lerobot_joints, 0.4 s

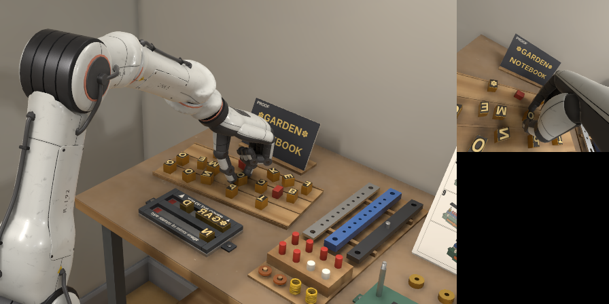R joints -15 17 104 -52 36 57, 700 108 37, 4 -1 -100, 95 -32 4, 8, tips 21 44 176, 23 86 178, 8 62 105, -14 57 93, -30 56 84. Torso joints 380. Base. Camera -347 -662 870, 68 52 -52, 62 -78 3
{"j1.pos": -14.9, "j2.pos": 17.4, "j3.pos": 104.4, "j4.pos": -51.9, "j5.pos": 35.7, "j6.pos": 56.6, "grip.pos": 6, "thumb_x.pos": 21.3, "thumb_y.pos": 44.5, "thumb_z.pos": 176.4, "index_x.pos": 22.6, "index_y.pos": 86.1, "index_z.pos": 178.1, "middle_x.pos": 8.5, "middle_y.pos": 62.3, "middle_z.pos": 105.4, "ring_x.pos": -13.8, "ring_y.pos": 57.0, "ring_z.pos": 93.4, "little_x.pos": -30.1, "little_y.pos": 55.6, "little_z.pos": 84.2, "t1.pos": 380.4, "forward.pos": 0.0, "left.pos": 0.0, "turn_left.pos": 0.0}

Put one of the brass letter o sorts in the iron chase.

{"j1.pos": -14.9, "j2.pos": 15.7, "j3.pos": 103.4, "j4.pos": -49.6, "j5.pos": 38.1, "j6.pos": 52.5, "grip.pos": 0, "thumb_x.pos": 22.3, "thumb_y.pos": 57.9, "thumb_z.pos": 172.9, "index_x.pos": 23.5, "index_y.pos": 74.6, "index_z.pos": 174.4, "middle_x.pos": 9.3, "middle_y.pos": 61.7, "middle_z.pos": 97.0, "ring_x.pos": -13.7, "ring_y.pos": 56.8, "ring_z.pos": 86.2, "little_x.pos": -28.9, "little_y.pos": 56.7, "little_z.pos": 77.5, "t1.pos": 380.5, "forward.pos": 0.0, "left.pos": 0.0, "turn_left.pos": 0.0}
